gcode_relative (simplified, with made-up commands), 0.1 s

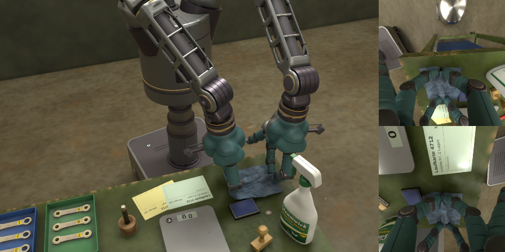R 814 -178 29, 7 13 -99, -96 28 -4, 1, tips 0 -17 232, 37 164 207, 0 12 234, -37 164 207. L 849 -35 30, -1 -14 -99, 96 -27 3, 11, tips 0 18 232, 37 -161 210, 0 -21 234, -37 -161 210. Camera 1539 -636 966, -71 31 -63, 44 89 -5

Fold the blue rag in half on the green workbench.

T1 G91 G1 X0.1 Y0.0 Z0.0 A0.0 B0.0 C0.0 S0.0
T1 M100 (thumb) 0.0 2.4 0.5
T1 M100 (middle) 0.0 -1.6 -0.2
T2 G91 G1 X0.1 Y0.0 Z0.0 A0.0 B0.0 C0.0 S1.8
T2 M100 (thumb) 0.0 -1.1 0.1
T2 M100 (middle) 0.0 1.1 0.1
